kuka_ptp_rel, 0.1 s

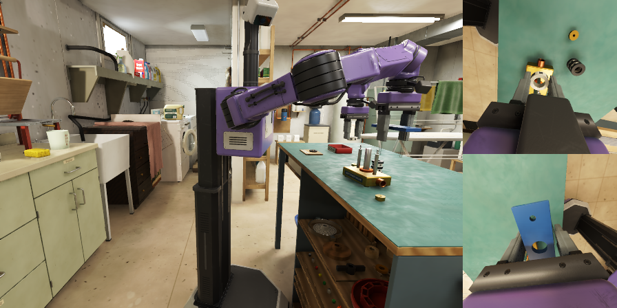R joints 110 45 88 96 -31 -124 -18, 508 -186 209, 0 0 -100, -92 -40 0, 58. L joints 130 38 61 108 90 94 -35, 462 132 164, 1 -1 -100, 92 40 0, 37. Torso joints 742. Base. Camera 260 -958 307, -28 93 -22, 96 29 0

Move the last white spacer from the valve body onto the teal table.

R: PTP_REL {A1 0.03, A2 -0.09, A3 -0.02, A4 -0.03, A5 0.02, A6 -0.01, A7 0.06}
R: GRIP(54.2)
L: PTP_REL {A1 0.37, A2 3.83, A3 -2.23, A4 3.32, A5 -2.11, A6 -1.04, A7 0.10}
L: GRIP(32.5)
